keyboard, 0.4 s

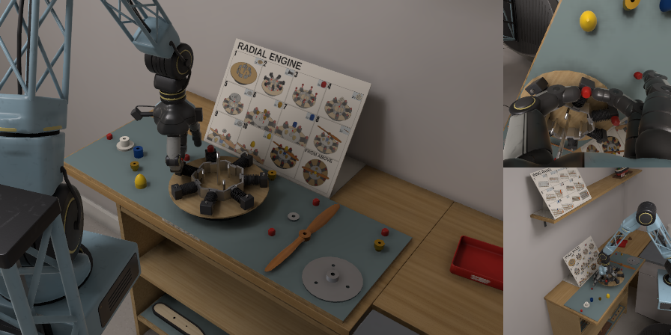R -168 860 1204, 3 100 -3, 7 3 100, 17, tips 0 -23 157, 30 101 174, 0 18 160, -30 100 173. Base. Camera 1844, 1 59 81, 100 -1 0

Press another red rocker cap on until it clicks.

> r12 s1 i1 j1 z6 index 0 16 -11 middle 0 2 0 ring 0 16 -10
